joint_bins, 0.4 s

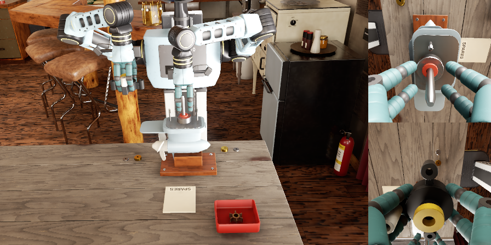R joints 130 40 -102 92 -59 103 53, 448 -177 325, 0 0 -100, -100 1 0, 41, tips 18 -29 131, 19 29 131, -19 28 130, -19 -28 130. L joints 124 13 -105 83 -57 88 64, 458 7 250, 0 0 -100, 100 -1 0, 37, tips 19 28 130, 19 -25 130, -19 -25 130, -19 25 130. Torso joints 653. Base. Camera 1439 31 714, -88 -3 -48, -1 100 -4

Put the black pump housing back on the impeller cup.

124 87 131 106 136 119 145 60 128 128 128 128 128 128 128 128 128 128 128 128 144 178 127 162 128 143 115 115 128 128 128 128 128 128 128 128 128 128 128 127 128 128 128 128
